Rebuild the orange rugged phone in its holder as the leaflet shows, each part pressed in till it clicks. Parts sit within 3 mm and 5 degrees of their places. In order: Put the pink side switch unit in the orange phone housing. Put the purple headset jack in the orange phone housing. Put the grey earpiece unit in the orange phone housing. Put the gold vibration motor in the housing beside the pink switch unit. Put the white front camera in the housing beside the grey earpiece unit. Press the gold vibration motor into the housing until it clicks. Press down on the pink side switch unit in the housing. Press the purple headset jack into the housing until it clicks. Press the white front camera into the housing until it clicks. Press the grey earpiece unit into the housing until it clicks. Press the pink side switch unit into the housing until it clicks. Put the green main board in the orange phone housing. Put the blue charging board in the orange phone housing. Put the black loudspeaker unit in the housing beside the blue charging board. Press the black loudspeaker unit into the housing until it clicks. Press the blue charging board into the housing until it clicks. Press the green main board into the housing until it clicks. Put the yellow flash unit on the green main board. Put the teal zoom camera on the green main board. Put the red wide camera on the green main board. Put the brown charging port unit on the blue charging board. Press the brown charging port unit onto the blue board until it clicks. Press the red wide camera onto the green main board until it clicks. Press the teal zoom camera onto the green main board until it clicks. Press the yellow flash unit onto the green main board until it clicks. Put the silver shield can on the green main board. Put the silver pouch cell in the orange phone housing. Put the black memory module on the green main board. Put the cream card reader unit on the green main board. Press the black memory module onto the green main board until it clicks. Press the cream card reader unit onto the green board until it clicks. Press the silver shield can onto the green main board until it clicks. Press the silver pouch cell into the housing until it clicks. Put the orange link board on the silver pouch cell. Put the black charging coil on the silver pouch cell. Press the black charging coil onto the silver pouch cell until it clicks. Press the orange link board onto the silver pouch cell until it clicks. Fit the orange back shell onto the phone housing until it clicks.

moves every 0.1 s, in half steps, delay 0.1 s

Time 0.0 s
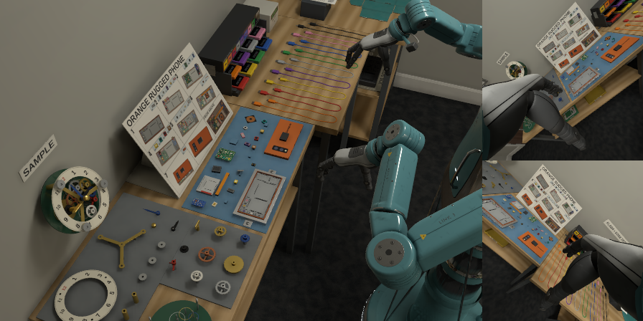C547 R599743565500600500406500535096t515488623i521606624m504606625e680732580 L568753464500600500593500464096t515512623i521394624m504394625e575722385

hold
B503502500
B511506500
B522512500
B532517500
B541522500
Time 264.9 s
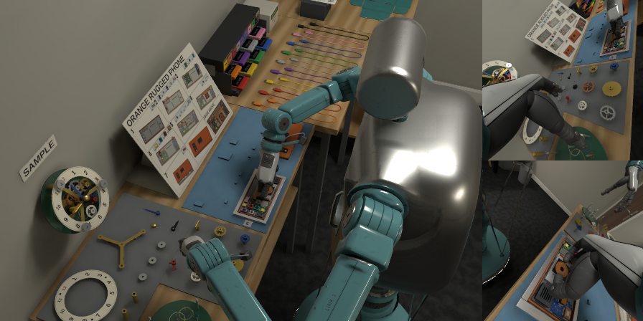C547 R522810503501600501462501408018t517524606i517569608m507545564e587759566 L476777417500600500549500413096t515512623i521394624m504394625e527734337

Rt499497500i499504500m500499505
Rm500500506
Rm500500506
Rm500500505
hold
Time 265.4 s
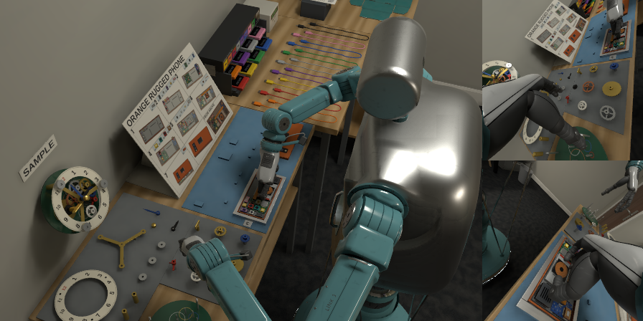C547 R522810503500600501462501408023t516520606i516574608m507544571e587759566 L476777417500600500549500413096t515512623i521394624m504394625e527734337

hold
R500494500
R500486500
R500478500500506500500
R500474500500516500500
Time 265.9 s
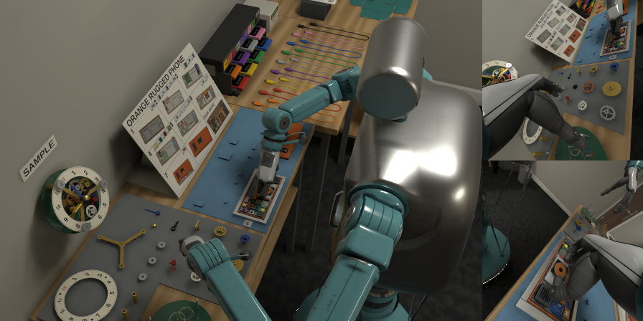C547 R522809503501600501462501408023t516520606i516574608m507544574e587758567 L476777417500600500549500413096t515512623i521394624m504394625e527734337

R500474500498526501500
R500476500498532501500
R500484500500534500500
R500494500500536500500
R500500500500536500500
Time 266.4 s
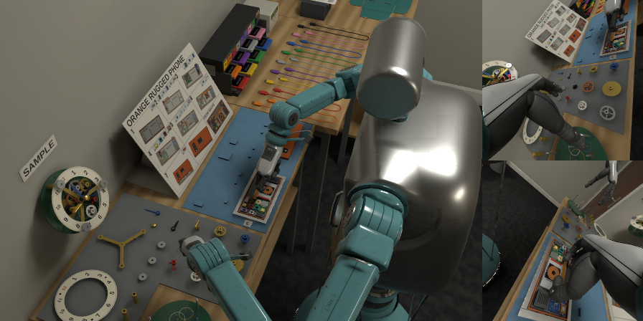C547 R522803503500600500438500421023t516520606i516574608m507544574e591759568 L476777417500600500549500413096t515512623i521394624m504394625e527734337

R500502500500534500500
R500500500500534500500
R500500500500536500500
R500500500500536500500
R500500500500534500500
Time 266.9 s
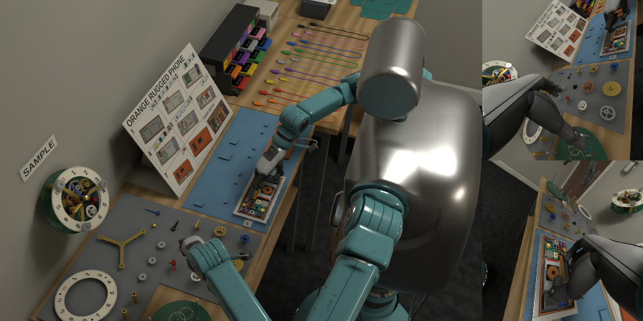C547 R522803503501600500418500443023t516520606i516574608m507544574e594762566 L476777417500600500549500413096t515512623i521394624m504394625e527734337

R500500500501530502500
R500500500501524502500
R500500500500514500500
R500500500500506500500
R500502500500502500500
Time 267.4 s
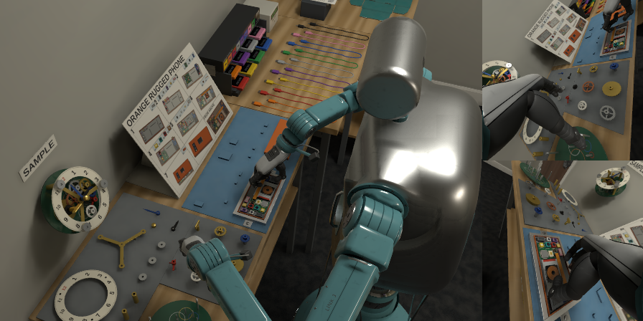C547 R522803503500600500406500465023t516520606i516574608m507544574e596767562 L476777417500600500549500413096t515512623i521394624m504394625e527734337

hold
hold
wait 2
Rt504502501i500503502m500500502
Rt525515504i500518507m499499515
Rt544534497i503545504m497528546
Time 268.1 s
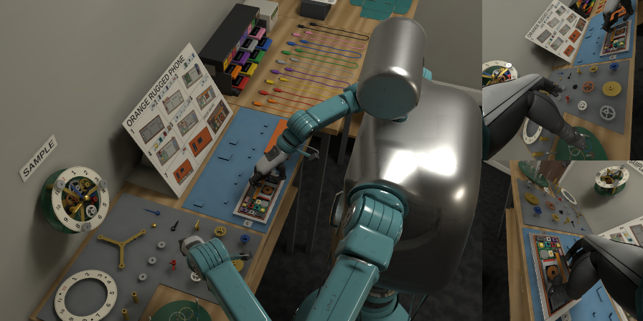C547 R522803503500600500406500466022t525524609i516580612m506543579e597767562 L476777417500600500549500413096t515512623i521394624m504394625e527734337

Rt545552483i505555494m497581543
Rt523560469i508541487m499601512
Rt498551468i508521488m501574484
Rt486532480i506510491
Rt489512493i501502499m500506495
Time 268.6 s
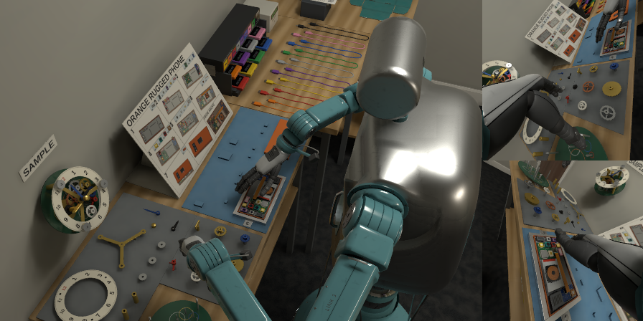C547 R522803503500600500406500466029t564599575i526640601m504647609e597767562 L476777417500600500549500413096t515512623i521394624m504394625e527734337

Rt495495505i494479517m499478513
Rt494479513i490446528m499431515
Rt485465512i492426522m501405480
Rt472457503i498433506m503427454
Rt472463496i501462498m502469456
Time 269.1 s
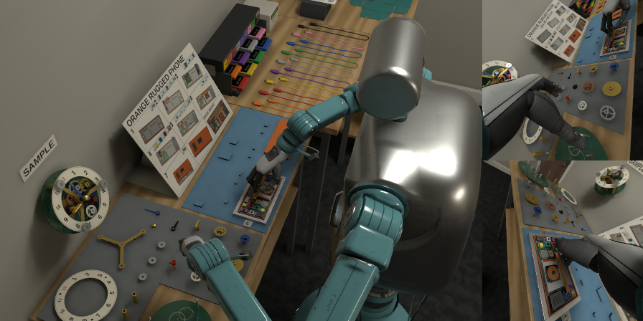C547 R522803503500600500406500466000t542569588i516566629m505549596e597767562 L476777417500600500549500413096t515512623i521394624m504394625e527734337

Rt480476493i501486497
Rt491490497i500497499m500499493
Rt495498497i500496499
R500500500500504500500t497499498
R503504503500508500500t499499498i500498499
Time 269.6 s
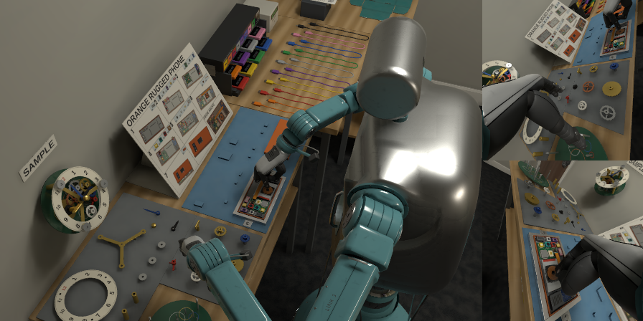C547 R522803503500600500406500466000t522545582i517549625m506543575e597767562 L476777417500600500549500413096t515512623i521394624m504394625e527734337

R504508505500510500500t499499498
R503510507502512499500
R502508504502510499500i500499500
R501508502500506500500i500498500
R501512502i500500501
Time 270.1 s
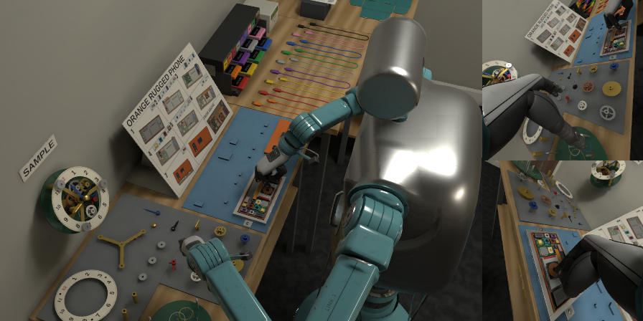C547 R523805504500600500403500475000t521544580i517547624m506543575e599769560 L476777417500600500549500413096t515512623i521394624m504394625e527734337

R501520502
R500524500
R502530499
R504532500i499503501
R509532501i499507502
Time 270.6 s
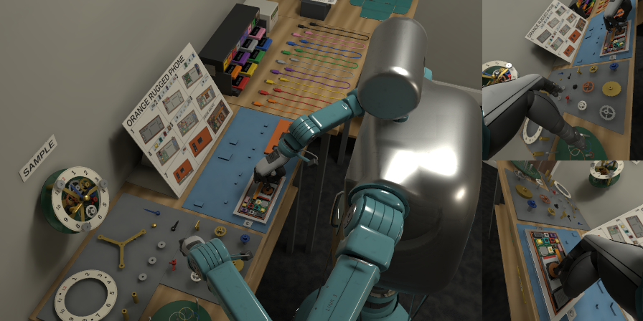C547 R521807505498600500403498475000t521543580i518542622m506543575e599769560 L476777416500600500549500413096t515512623i521394624m504394625e527734337

Ri499508503
Ri498509503
Ri498510503
R509520501
R508502499i498511504
R503490501i498511503
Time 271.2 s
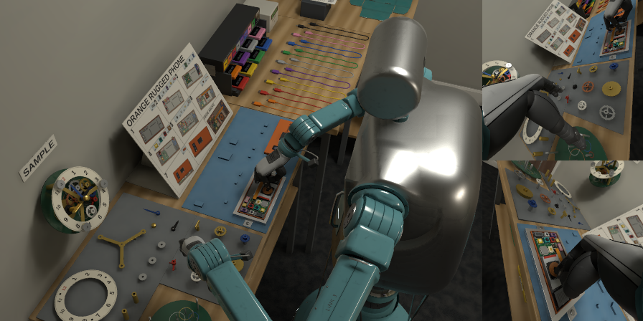C547 R522807505499600500403499475000t521543581i518545623m506543575e599769560 L476777416500600500549500413096t515512623i521394624m504394625e527734337

R493488503
R480492508i500501500
R467496514i501496499
R469500513i501495499
R483504505i500498500
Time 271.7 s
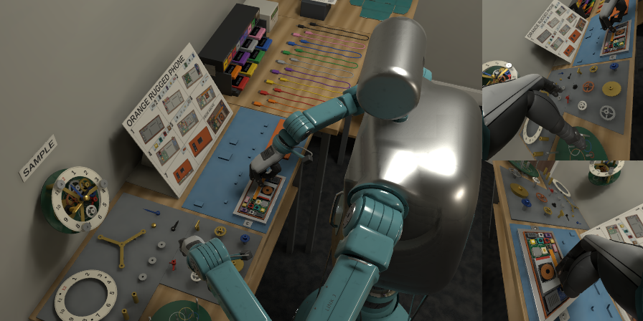C547 R517805507500600500403500475000t521544580i517550625m506543575e595768560 L475777417500600500549500413096t515512623i521394624m504394625e527734337

R498512501i500498499
R502520499
R500524500
R503530501i500501500
R507532501i500501500
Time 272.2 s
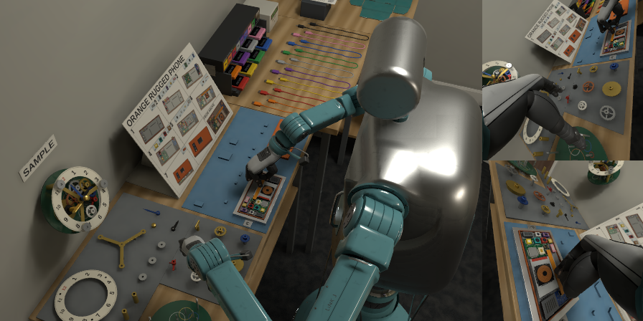C547 R516807507499600500403499475000t521543580i518544623m506543575e595769559 L476777416500600500549500413096t515512623i521394624m504394625e527734337

hold
Ri499504501
hold
Ri499505502
R511520500i499506502
R511502500i499506502
R509490501i499506502e494492507
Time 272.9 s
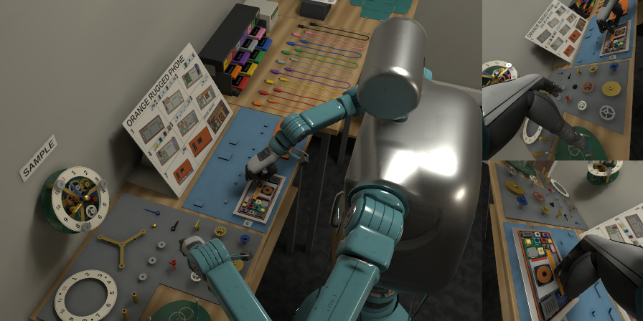C547 R516807507499600500403499475000t521543580i518545624m506543575e595769560 L476777416500600500549500413096t515512623i521394624m504394625e527734337

R503484501i499507502
R500482500i499503501
R499484498i500501500
Ri500499500
R500496500
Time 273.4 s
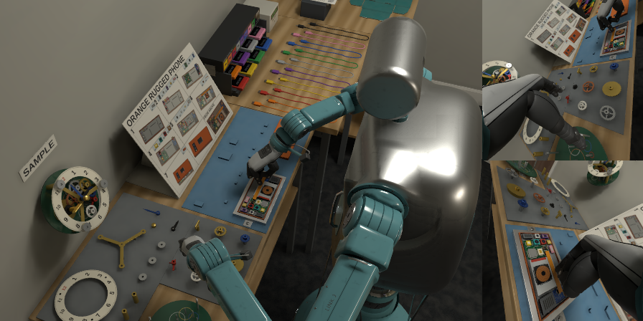C547 R517803507500600500403500475000t521544580i517549625m506543575e594767561 L476777417500600500549500413096t515512623i521394624m504394625e527734337

hold
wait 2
Rt500501502i500503501
Rt499498518i499517504m500501511
Rt497481538i500536504m499511532
Rt496458540i502545500m498540546
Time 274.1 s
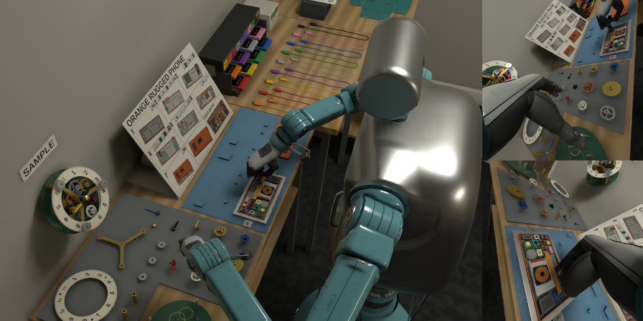C547 R517803507500600500403500475000t520544586i517554626m506543577e594767561 L476777417500600500549500413096t515512623i521394624m504394625e527734337

Rt496449523i505539496m499559536
Ri504523495m500543516
Rt499482498m500524501
Rt500493498m500511499
Rm500507500
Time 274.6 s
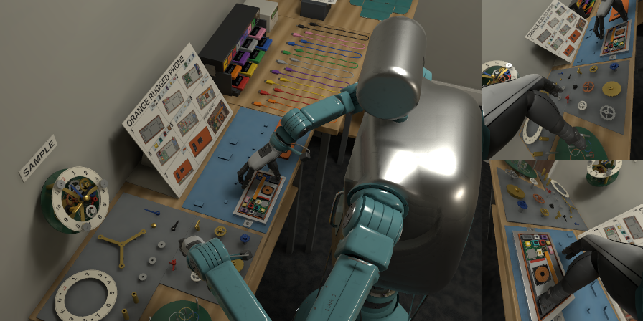C547 R517803507500600500403500475095t515491624i521602625m504600625e594767561 L476777417500600500549500413096t515512623i521394624m504394625e527734337

R502498504500502500500t500507501i500498500m500493500
R505494517500508500500t500513501i500492500m500487500
R512494534500514500500t500515501i500492500m500488500
R521496552500522500500t500512500i501494499m500488500
R529500570500526500500t500512500i501492499m500488500
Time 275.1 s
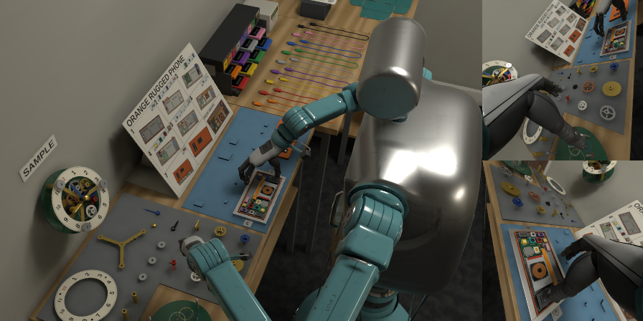C547 R518802512500600500402500482075t516503625i521593626m504593625e599766564 L475777417500600500549500413096t515512623i521394624m504394625e527734337

R536500587501526502500t500513500i500491499m500488500
R540500596501526502500t500512500i500489500m500488500
R541500600500528500500i500488500m500495500
R539500601500528500500t500502500i500495500m500495500
R539500601500526500500t500502500i500495500e559424538
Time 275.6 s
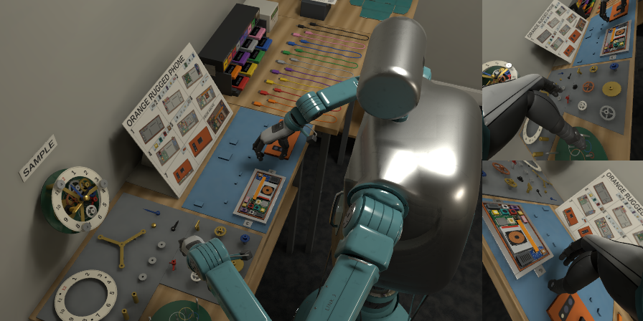C547 R529802537499600500400499508043t515519625i521577625m504577625e618753574 L476777417500600500549500413096t515512623i521394624m504394625e527734337

R537500595500526500500i500498500m500499500
R532500582500526500500t499500500i500499500m500499500
R526502563501526502500t500501500i500499500
R519500546503522501500
R513500531502516499500i500498500
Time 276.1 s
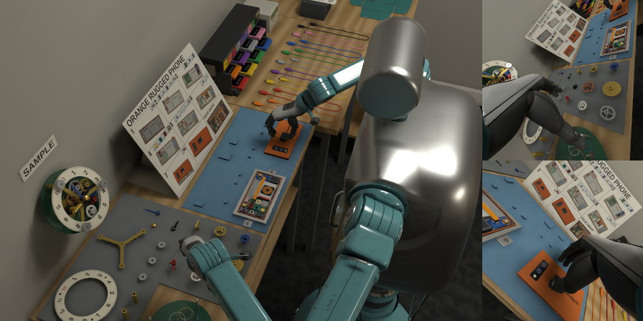C547 R537802558498600500405498531039t515520625i521575625m504574625e627738580 L476777417500600500549500413096t515512623i521394624m504394625e527734337

R508500518500510500500i500499500
R504500509500506500500
R500500504
hold
hold
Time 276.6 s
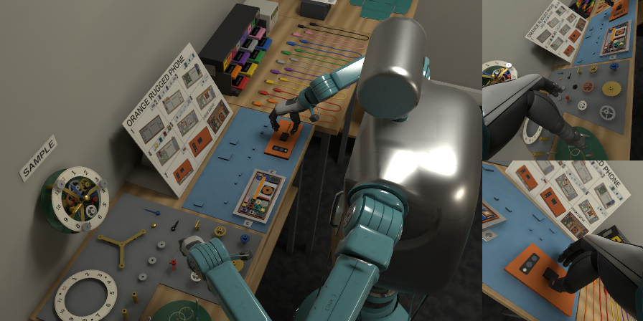C547 R538802562499600501407498538038t515520625i521573625m504574625e628736580 L476777417500600500549500413096t515512623i521394624m504394625e527734337

hold
hold
R500512500
R500522500
R500526500
R500526500
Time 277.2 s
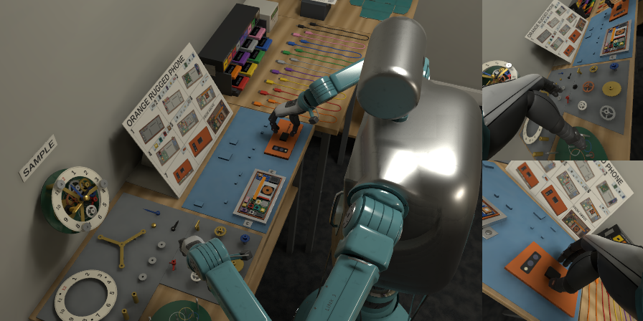C547 R538805562499600501407498538038t515520625i521573625m504574625e628738579 L476777417500600500549500413096t515512623i521394624m504394625e527734337

R500522500
R500516500
R500510500
R500506500
R500504500
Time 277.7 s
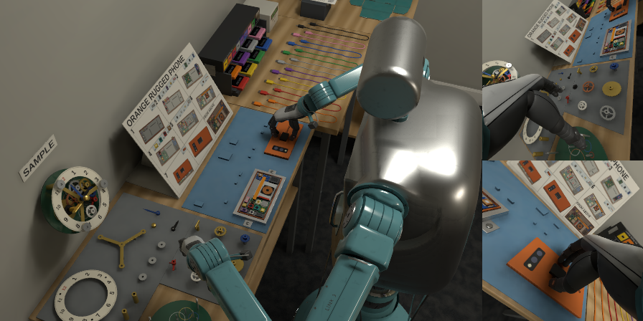C547 R538809562499600501407498538038t515520625i521573625m504574625e628742578 L476777417500600500549500413096t515512623i521394624m504394625e527734337

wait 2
Rt500505500i500495500m500495500
hold
Rt500505500i500495500m500495500
Rt500506500i500495500m500495500
Rt500506500i500495500m500495500
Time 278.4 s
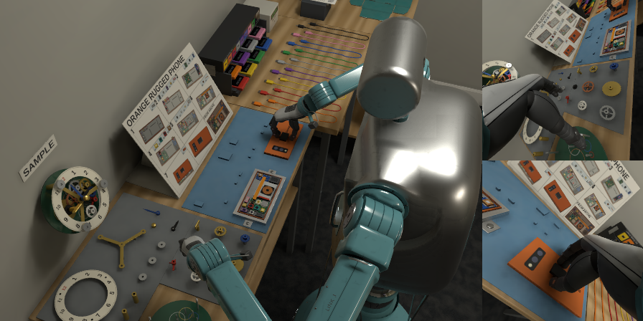C547 R539809562499600500407499538030t515522625i521567625m504567625e628742578 L476777416500600500549500413096t515512623i521394624m504394625e527734337

Rt500507499i500495500m500495500
Rt500508499i500499500m499500500
Rt500508500m500501500
Rt500506500
Rt501502500i500498500m500499500
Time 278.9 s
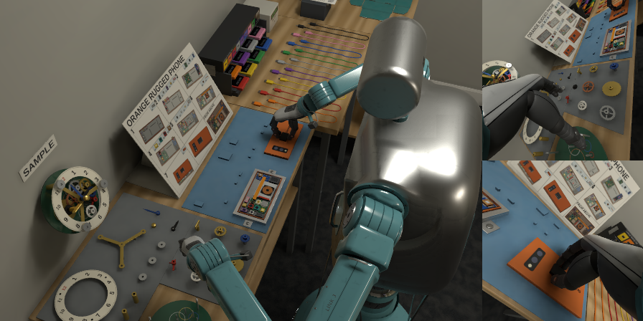C547 R538809562499600500407499538022t515528625i521565626m504565626e628742578 L476777416500600500549500413096t515512623i521394624m504394625e527734337

Rt501506498i500494499m500497499
Rt501512496i500491497m500495498
Rt502516495i499490497m500495498
hold
Rt501515496i499490497
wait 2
R501496502
R501490502
R500480500
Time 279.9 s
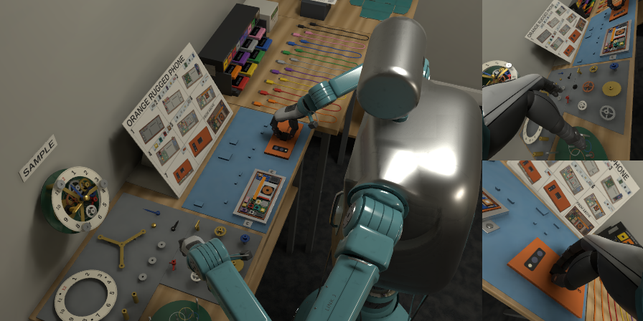C547 R538808562499600501407499538019t515529624i521563625m504564625e628741578 L475777417500600500549500413096t515512623i521394624m504394625e527734337

R498472496
R495468489
R492468475
R484476457
R477486438
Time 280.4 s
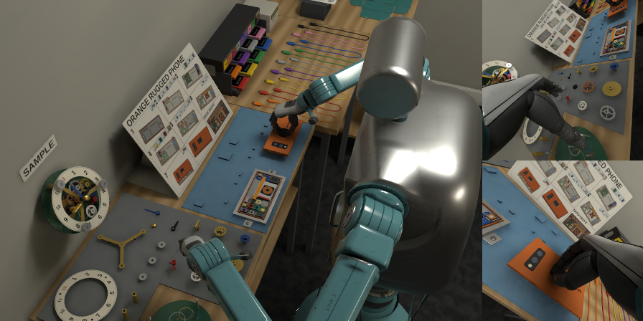C547 R537801558498600501407498538019t515529624i521563625m504564625e627740579 L476777417500600500549500413096t515512623i521394624m504394625e527734337

R470496422
R467500410
R468500405
R466500406e430574445
R465500404e426564440
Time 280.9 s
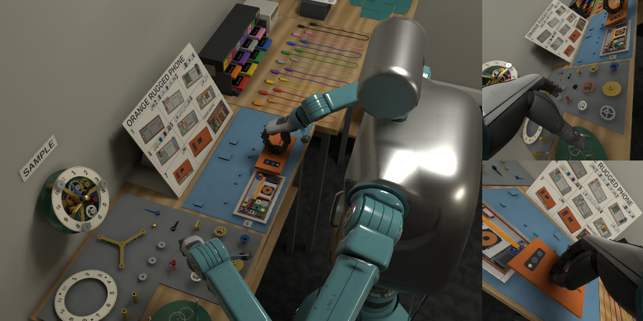C547 R528800533499600501407498538019t515529624i521563625m504564625e611764566 L476777417500600500549500413096t515512623i521394624m504394625e527734337

R465500404e425556433
R468500405500502500500e427548428
R468500407
R471500419
R475500434
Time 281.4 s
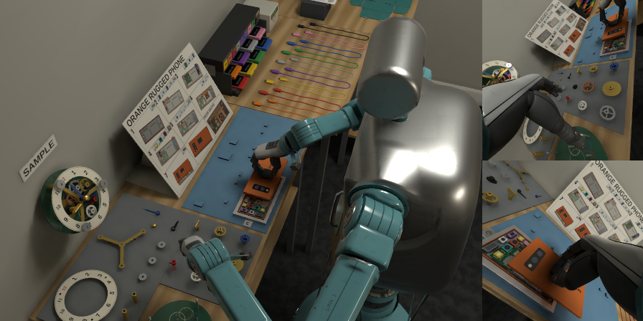C547 R520800510499600501408498539019t515529624i521563625m504564625e595775551 L475777417500600500549500413096t515512623i521394624m504394625e527734337

R483500453
R488500466
R493502479
R495504489
hold
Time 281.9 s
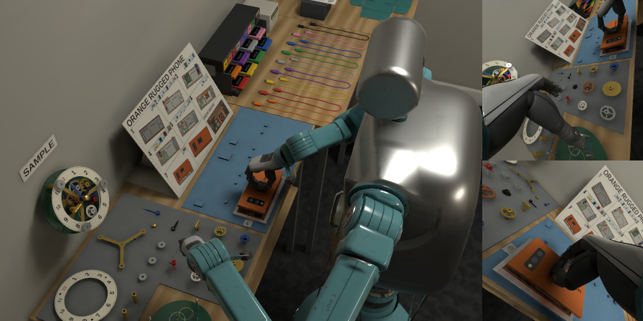C547 R516801500499600501408498539019t515529624i521563625m504564625e587779540 L476777417500600500549500413096t515512623i521394624m504394625e527734337

hold
R500500500
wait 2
R499508498
R501516497
R501518497500498500500
R500514500
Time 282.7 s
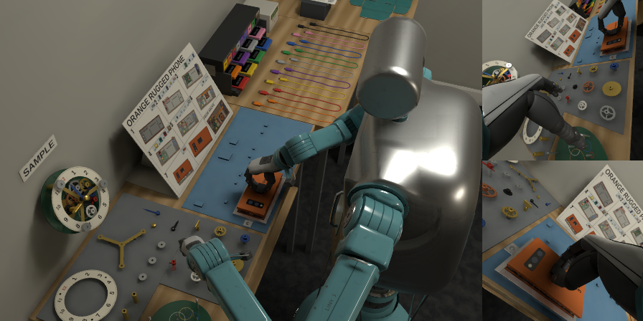C547 R516802500499600501408498539019t515529624i521563625m504564625e588779540 L476777417500600500549500413096t515512623i521394624m504394625e527734337

R500510500
R500506500
R500504500
hold
hold
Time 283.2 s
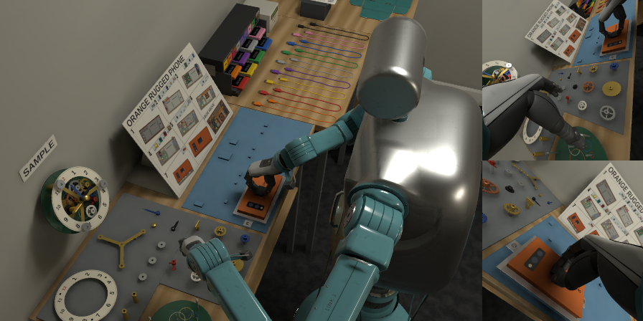C547 R516805500499600501407498538019t515529624i521563625m504564625e589779540 L476777417500600500549500413096t515512623i521394624m504394625e527734337

R500508500
R500516500
R500522500
R501526502
R501528502
R501530502
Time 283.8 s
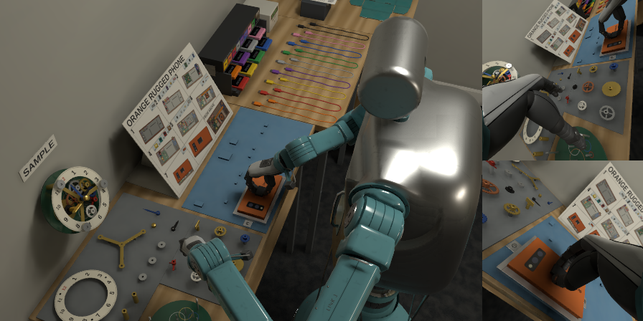C547 R516805499498600500407498538019t514530624i521563625m504564625e589779540 L476777416500600500549500413096t515512623i521394624m504394625e527734337

Re509500505
hold
hold
hold
R503524501
R503516501
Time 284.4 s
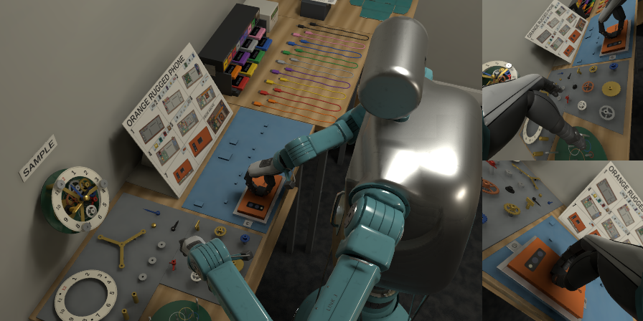C547 R516805499499600500407499538019t514529624i521563625m504564625e589779540 L476777416500600500549500413096t515512623i521394624m504394625e527734337

R502510499
R500506500
hold
hold
R500500500500500500500
hold
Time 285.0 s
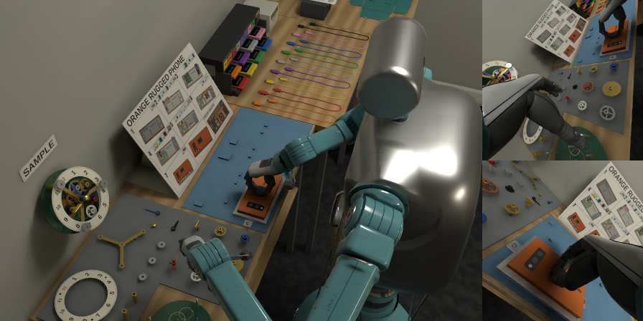C547 R516805500499600500407499538019t514530624i521563625m504564625e589779540 L476777417500600500549500413096t515512623i521394624m504394625e527734337

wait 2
Rt502513497i500491498
Rt501506499i500496499m500498500
Rt500499500i500501500m500501500
hold
Rt500498500i500502500m500502500
Rt500498500i500502500m500502500
Rt500496500i500504500m500504500
Rt501494500i500506500m500505500
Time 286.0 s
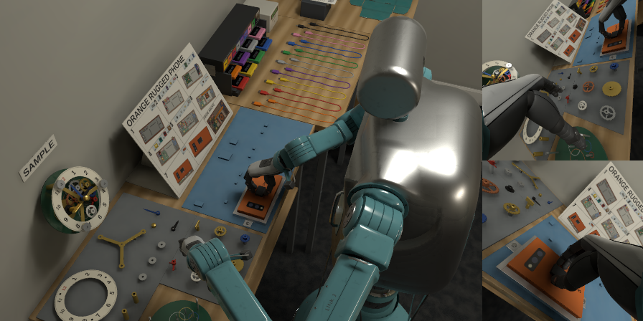C547 R516805500499600500407499538025t514527624i521566626m504567625e589779540 L476777417500600500549500413096t515512623i521394624m504394625e527733337

Rt501494500
Rt501495500
Rt501496500
hold
Rt500499500
hold
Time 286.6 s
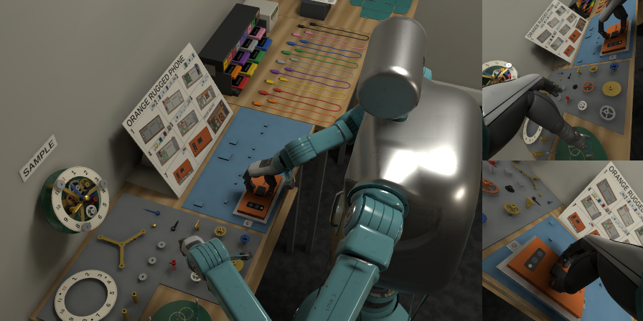C547 R516805500499600500407499538037t515520624i521572626m504571625e589779540 L476777417500600500549500413096t515512623i521394624m504394625e527734337

hold
R500498500t500501500
R502492499
R502482499t500502500
R501476502
R502470504500492500500
R502466506500484500500
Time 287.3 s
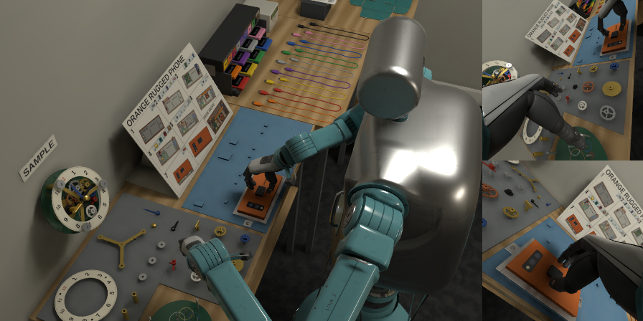C547 R516800500499600500407499536035t516522624i521572626m504571625e587778541 L476777417500600500549500413096t515512623i521394624m504394625e527734337

R503466514500476500500
R506466519500470500500
R509466522500468500500
R510466524500468500500
R510466524499468498500
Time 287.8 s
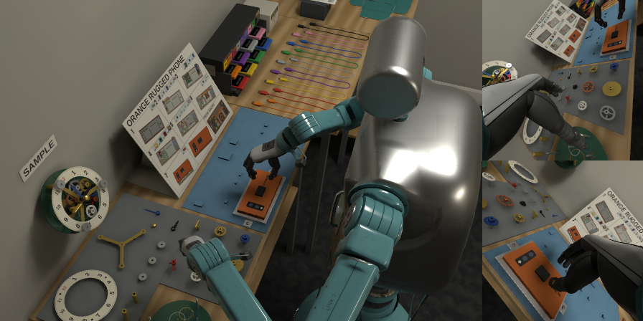C547 R518792504498600500401498513035t516522624i521572626m504571625e588774549 L476777417500600500549500413096t515512623i521394624m504394625e527734337

R510468524499466498500
R509478527500466500500
R511492526500468500500
R509498522499468498500
R508500518499468498500
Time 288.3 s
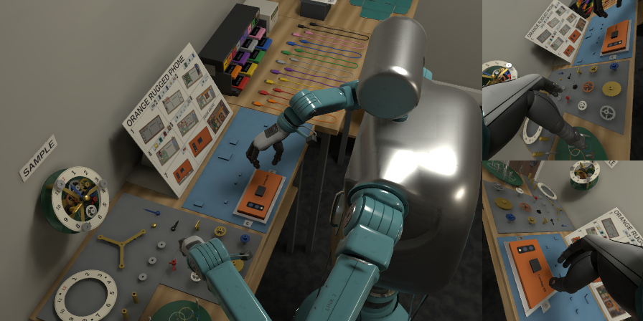C547 R521786511500600500402500479035t516522624i521572626m504571625e594764563 L476777417500600500549500413096t515512623i521394624m504394625e527733337

R503500514500472500500
R504500509500478500500
R502500506500486500500
hold
R501502502500498500500
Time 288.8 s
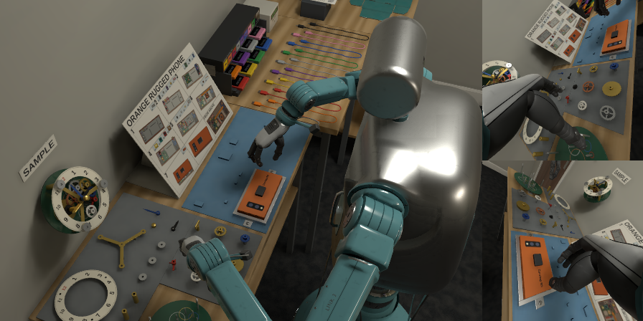C547 R522786513500600500407499462035t516522624i521572626m504571625e596760568 L476777417500600500549500413096t515512623i521394624m504394625e527734337

hold
R500500500
hold
hold
hold
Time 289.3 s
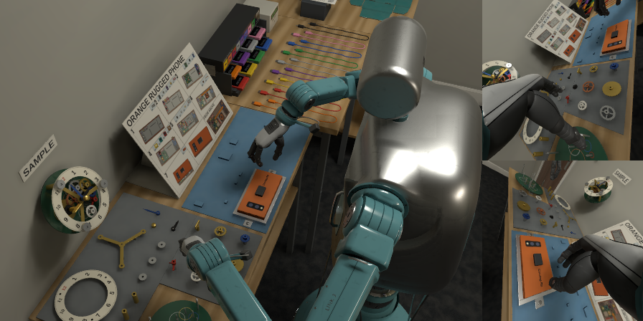C547 R522786513500600500408499462035t516522624i521572626m504571625e597760568 L476777417500600500549500413096t515512623i521394624m504394625e527734337

hold
hold
hold
hold
hold
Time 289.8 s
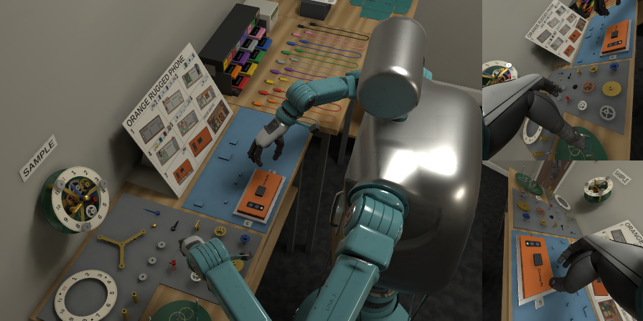C547 R522786513500600500408499462035t516522624i521572626m504571625e596760568 L476777417500600500549500413096t515512623i521394624m504394625e527734337

done
